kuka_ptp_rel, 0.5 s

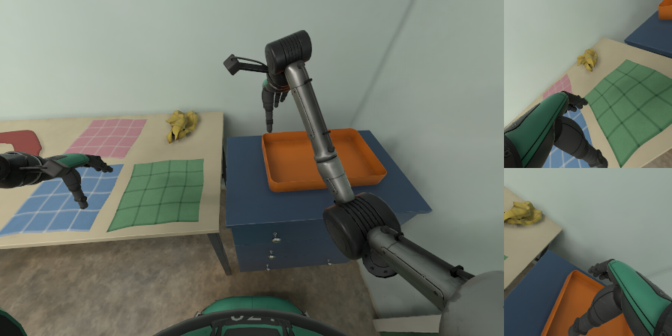R joints 48 -4 -23 92 -1 -101 23, 580 -45 1039, 0 0 -100, 100 0 0, 96, tips 15 -12 123, 21 106 124, 4 106 125, -13 107 122, -28 104 102. L joints -16 46 29 121 51 -75 5, 405 424 936, 0 0 -100, -100 0 0, 96, tips 15 12 123, 21 -106 124, 4 -106 125, -13 -107 122, -28 -104 102. Torso joints 297. Base. Head 0 45. Camera 112 2 1349, 65 0 -76, 0 -100 0

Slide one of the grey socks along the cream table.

R: PTP_REL {A1 -0.04, A2 0.04, A3 0.03, A4 0.09, A5 0.03, A6 -0.02, A7 -0.02}
L: PTP_REL {A1 -0.02, A2 -0.01, A3 0.01, A4 0.09, A5 -0.04, A6 -0.04, A7 0.05}
SET_base({forward -14.2, left 69.5, turn_left 3.26})
